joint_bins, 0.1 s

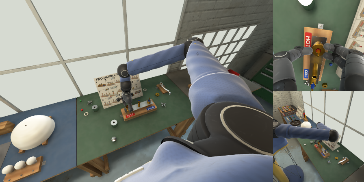R joints 84 53 -105 120 -75 -12 163, 601 -294 102, 0 0 -100, 99 -14 0, 30, tips 0 -29 158, 15 24 160, -15 25 160. Torso joints 870. Base. Camera 122 -55 837, 58 -40 -71, -57 -82 0

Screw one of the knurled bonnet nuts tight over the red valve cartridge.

128 128 128 128 128 128 128 52 128 126 128 128 130 128 128 130 128 128 128 128 128
